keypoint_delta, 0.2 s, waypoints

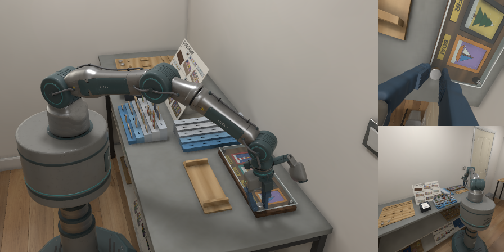R 281 929 1028, 14 99 5, 94 -15 30, 24. Base. Camera 974, 2 52 85, 100 -3 0

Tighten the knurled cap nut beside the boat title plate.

R501502503523496503481504477 B500500500
